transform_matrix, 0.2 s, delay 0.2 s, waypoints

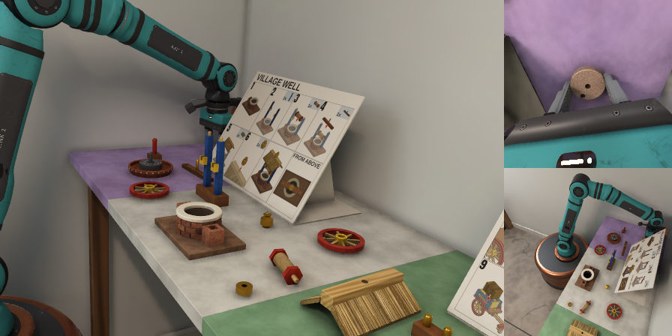R 749 77 13, 0 0 -100, 0 100 0, 57. Camera -79 -1075 396, 62 73 -29, 77 -63 8
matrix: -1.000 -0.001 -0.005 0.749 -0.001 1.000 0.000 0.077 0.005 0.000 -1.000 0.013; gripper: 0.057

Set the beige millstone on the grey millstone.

matrix: -1.000 -0.002 -0.003 0.749 -0.002 1.000 0.001 0.077 0.003 0.001 -1.000 0.012; gripper: 0.047
